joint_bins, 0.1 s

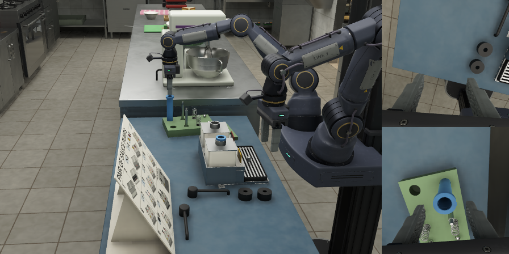R joints 12 47 -4 51 -17 77 -12, 603 -392 182, 0 0 -100, 1 -100 0, 56. L joints -1 -2 -14 108 -22 71 3, 341 352 271, 0 0 -100, 17 -98 0, 58. Torso joints 528. Base. Camera 668 1473 820, -8 -91 -40, -100 8 1

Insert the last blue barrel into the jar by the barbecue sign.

128 128 128 128 128 128 128 130 128 128 128 128 128 128 128 135 128 128 128 128
